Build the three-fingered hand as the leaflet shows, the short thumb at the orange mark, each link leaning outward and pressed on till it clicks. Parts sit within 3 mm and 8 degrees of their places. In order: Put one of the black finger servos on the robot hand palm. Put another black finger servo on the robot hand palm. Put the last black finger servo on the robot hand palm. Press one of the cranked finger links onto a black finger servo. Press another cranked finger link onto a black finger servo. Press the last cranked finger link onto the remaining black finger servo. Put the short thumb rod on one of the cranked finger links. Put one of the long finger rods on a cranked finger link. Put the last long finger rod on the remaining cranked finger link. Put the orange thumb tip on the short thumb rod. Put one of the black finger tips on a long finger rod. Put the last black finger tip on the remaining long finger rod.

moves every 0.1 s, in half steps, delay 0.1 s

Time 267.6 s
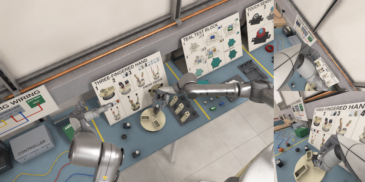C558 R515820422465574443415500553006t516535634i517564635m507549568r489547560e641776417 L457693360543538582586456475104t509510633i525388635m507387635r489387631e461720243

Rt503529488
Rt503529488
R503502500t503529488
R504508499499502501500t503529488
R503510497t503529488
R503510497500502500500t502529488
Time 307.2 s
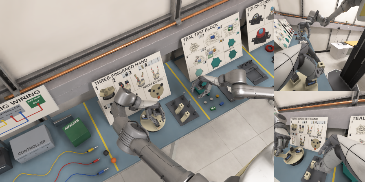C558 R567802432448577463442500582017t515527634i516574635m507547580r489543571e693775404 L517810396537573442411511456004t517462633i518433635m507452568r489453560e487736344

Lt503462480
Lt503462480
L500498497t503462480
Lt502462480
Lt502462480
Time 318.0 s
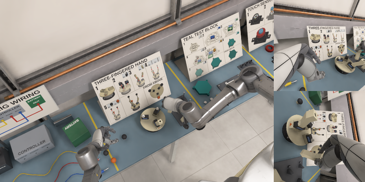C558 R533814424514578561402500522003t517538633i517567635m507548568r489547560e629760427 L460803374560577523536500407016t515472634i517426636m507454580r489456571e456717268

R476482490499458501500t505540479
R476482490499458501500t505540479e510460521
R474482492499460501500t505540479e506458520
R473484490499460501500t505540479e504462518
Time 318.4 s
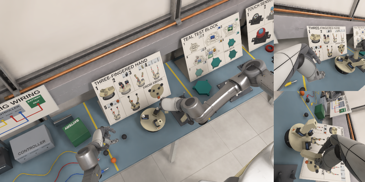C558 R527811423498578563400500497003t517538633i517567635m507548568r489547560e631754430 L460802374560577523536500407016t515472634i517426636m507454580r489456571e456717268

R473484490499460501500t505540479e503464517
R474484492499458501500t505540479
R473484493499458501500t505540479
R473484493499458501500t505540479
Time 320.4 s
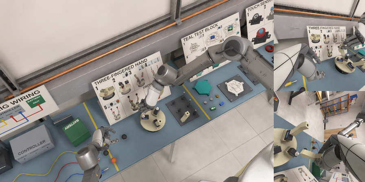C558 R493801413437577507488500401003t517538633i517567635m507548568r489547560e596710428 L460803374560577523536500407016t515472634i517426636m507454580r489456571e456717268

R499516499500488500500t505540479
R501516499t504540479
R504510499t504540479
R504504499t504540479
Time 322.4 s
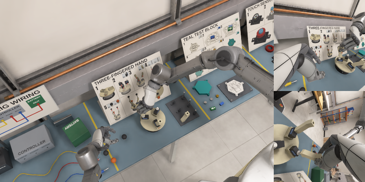C558 R491806413436577496502496400003t517538633i517567635m507548568r489547560e590718424 L460803374560577523536500407016t515472634i517426636m507454580r489456571e456717268

R504508499t504540479
R504508499t504540479
R504508499t504540479
R504508499t504540479
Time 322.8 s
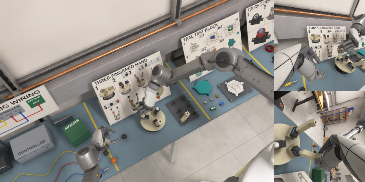C558 R491809413436577496501496400003t517538633i517567635m507548568r489547560e590721423 L460802374560577523536501407016t515472634i517426636m507454580r489456571e456717268

R504506499t504540479
R504506499t504540479
R503506500t504540479
R503506500t504540479
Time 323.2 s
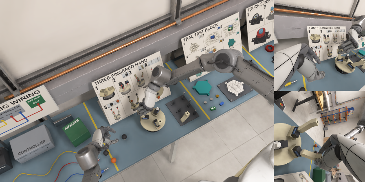C558 R491810413436577496501496400003t517538633i517567635m507548568r489547560e590722423 L460802374560577523536501407016t515472634i517426636m507454580r489456571e456717268

Rt504539479i509456474
Rt504539479
R506504500t504539479
Rt504539480
Rt504539480
R507506499t504539480
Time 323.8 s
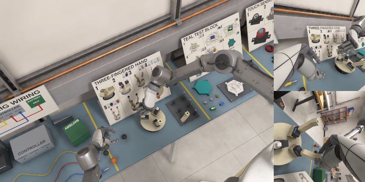C558 R491810413436577496501496400003t517538633i517567635m507548568r489547560e590723423 L460802374560577523536501407016t515472634i517426636m507454580r489456571e456717268

R507510499t504539480
R508514500t504539480
R510518498t504539480
R510522498t504539480
R513524498t505541477i509458476
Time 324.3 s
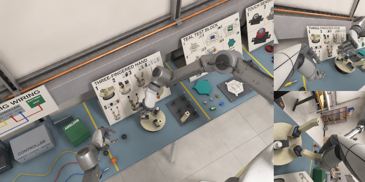C558 R491811413436576496501496400003t517538633i517567635m507548568r489547560e590723423 L460802374560577523536501407016t515472634i517426636m507454580r489456571e456717268

Rt505541477
R511524500t505541477
Rt505541478
Rt505540478
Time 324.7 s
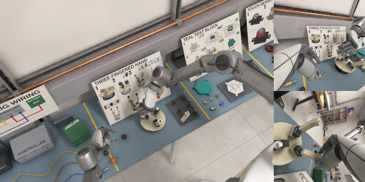C558 R491811413435576496501496400003t517539633i517568635m507548568r489547560e590724423 L460802374560577523536501407016t515472634i517426636m507454580r489456571e456717268

Rt504535482i507462481
R511522497t502516495i503483495
Rt500499500i500501500
R511520500
R508508500i500501500
R510492498t500500499
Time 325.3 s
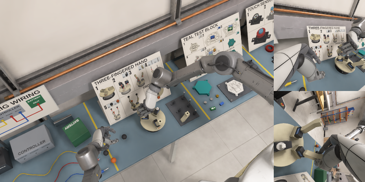C558 R492814413436577496501496400006t516536633i516570635m507548568r489547560e590725423 L460803375560577523536500407016t515472634i517426636m507454580r489456571e456717268

R516484496t500498500i500501500
R528474497t499493500i500505500m500500502r500499502
R541464498t498491501i500506500m500499505r500498506
R542464502500510500500t499493501i500504500m499500507r500497507
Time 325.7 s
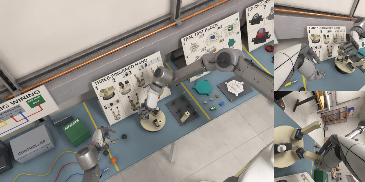C558 R494811412436577496501496400010t516534633i516572635m507548568r489547561e593722425 L460802374560577523536501407016t515472634i517426636m507454580r489456571e456716268

R537472500500522500500i500501500m499500507r500498507
R531482497499532499500i500498500m499500506r500499505
R527486498499536499500m500499504
R527490498500538497500m500499504r500500502
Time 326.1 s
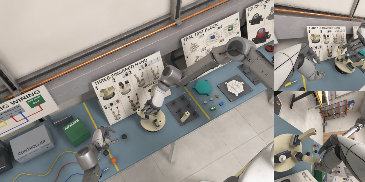C558 R501806413437577505488496401018t515527634i516576635m507547576r489544569e604714432 L460802374560577523536500407016t515472634i517426636m507454580r489456571e456717268

R527492498501538499500m500500502
R525492500501538499500
R527494501500538497500m500501501
R528494503497538497500
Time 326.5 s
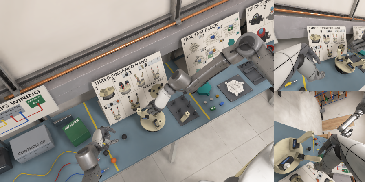C558 R507804414443579524458497409017t515527634i516574635m507547579r489544571e619719437 L460802374560577523536501407016t515472634i517426636m507454580r489456571e456717268

R528496503499540499500
R525496503499540496500
R525496503499538496500
R525494503497538497500
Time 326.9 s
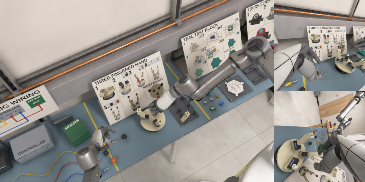C558 R512804415453580536437498422017t515527634i516574635m507547580r489544571e627727438 L460802374560577523536501407016t515472634i517426636m507454580r489456571e456717268

R527496504496538496500
R528496505496538496500
R527496507496538496500
R527496507494538494500
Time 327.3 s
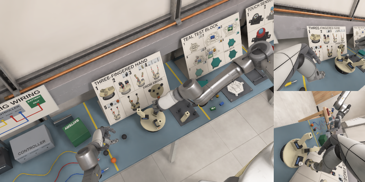C558 R517803416466583544419498442017t515527634i516574635m507547580r489544571e633734438 L460802374560577523536501407016t515472634i517426636m507454580r489456571e456717268

R528496505491538494500
R528498505491538494500
R528498508490536496500
R527498507490534496500
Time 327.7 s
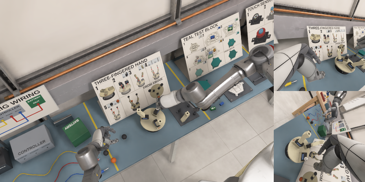C558 R523803418482587546406499466017t515527634i516574635m507547580r489544571e635739437 L460802374560577523536501407016t515472634i517426636m507454580r489456571e456717268

R526498508490530496500
R523498505491526497500
R517496505493520499500
R513498504496514499500
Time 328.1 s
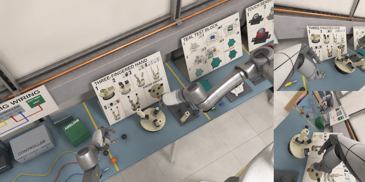C558 R528803420494590542401499487017t515527634i516574635m507547580r489544571e636742436 L460802374560577523536501407016t515472634i517426636m507454580r489456571e456717268

hold
hold
hold
hold
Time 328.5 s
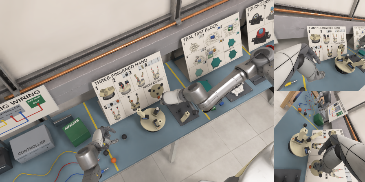C558 R529803420497591541400500494017t515527634i516574635m507547580r489544571e637742436 L460802374560577523536501407016t515472634i517426636m507454580r489456571e456717268

R506490500497506503500
R509480503493514504500
R516484507487522504500
R524492510484526502500 L506498500
R530498512483530500500 L518500507
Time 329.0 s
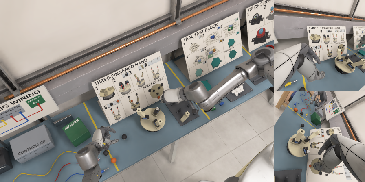C558 R531800421498593536400497502017t515527634i516574635m507547580r489544571e638743436 L460802374560577523536501407016t515472634i517426636m507454580r489456571e456717268

R533498512482532502500 L537502514500498500500
R535500512479532504500 L558502523
R535498512479530504500 L575500529500496500500
R537500514477530506500 L590496537
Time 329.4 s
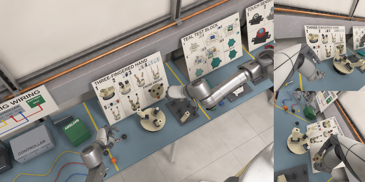C558 R537800423503597523403498524017t515527634i516574635m507547580r489544571e644745436 L466803377560577524537500407016t515472634i517426636m507454580r489456571e456718268

R537498514477530509500 L598494540500496500500
R537500514477528509500 L601492543501496501500
R537500514476526510500e547504495 L602490541501496501500
R537500514476526513500e551504494 L602490541500496500500
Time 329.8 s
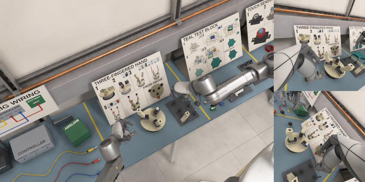C558 R545801425501600504411499546017t515527634i516574635m507547580r489544571e655747434 L488802386559577526539501408016t515472634i517426636m507454580r489456571e456727272

R538500512476526516500 L602492541500496500500
R540502514476524516500 L602494541500496500500
R540502514476522516500 L602496541500496500500
R538500512476522519500 L602500541500496500500e518548568
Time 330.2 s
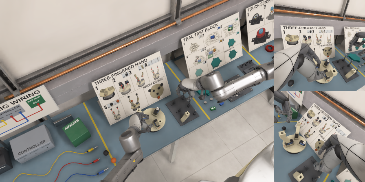C558 R551801427491599490420499560017t515527634i516574635m507547580r489544571e664749432 L505801394558577527542500409016t515472634i517426636m507454580r489456571e458734279

R538502512476522521500 L599506541501496501500e523550573
R538502512476520521500 L598514540501496501500
R538502509476518524500 L597524539500496500500
R537502508478516526500 L592538537500496500500
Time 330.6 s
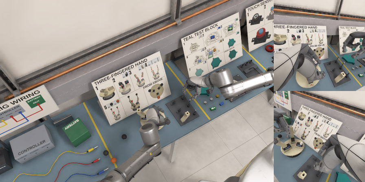C558 R558801429475594476430500571017t515527634i516574635m507547580r489544571e678751427 L526803402557577528544500410016t515472634i517426636m507454580r489456571e462744292

R535502510479516524500 L584552534499496501500e553574560
R531502508482514521500 L567560526e551568545
R526502505485510519500 L548562519501496501500e547562529
R520502503487508516500 L530560510
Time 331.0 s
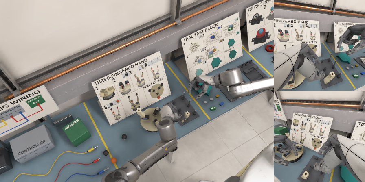C558 R564801431457583466438500579017t515527634i516574635m507547580r489544571e691754420 L543812410556578529546500411016t515472634i517426636m507454580r489456571e472759304

R514500500490506513500 L517550505
R507498499494504509500 L513536504500498500500
L513522504
L509510503
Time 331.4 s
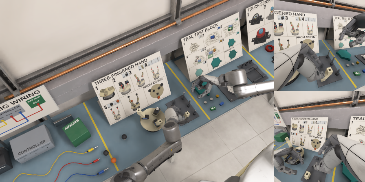C558 R567801432448576462442500581017t515527634i516574635m507547580r489544571e696756416 L548823412555578530548500412016t515472634i517426636m507454580r489456571e479768306

R500500497
hold
hold
hold
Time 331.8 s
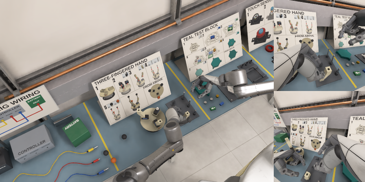C558 R567802432447576462442500581017t515527634i516574635m507547580r489544571e696756416 L549825413555578530548500412016t515472634i517426636m507454580r489456571e480770306

hold
R499498496 L499498496
R496498496 L496498496
R494498494 L496498496
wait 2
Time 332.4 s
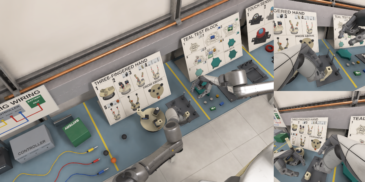C558 R566802432447576462442500581017t515527634i516574635m507547580r489544571e696757416 L548825413555578530548500412016t515472634i517426636m507454580r489456571e480770306

hold
L508506500
L517516503
L526524508501500499500
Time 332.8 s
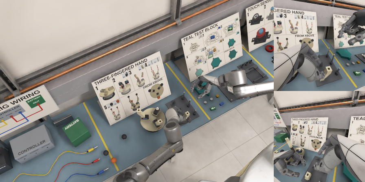C558 R566802431447576462442500581017t515527634i516574635m507547580r489544571e695757416 L549826413555578530548500412016t515472634i517426636m507454580r489456571e481770306

L528526511
L526526511e526520517
L520520508
R500498497 L514512505
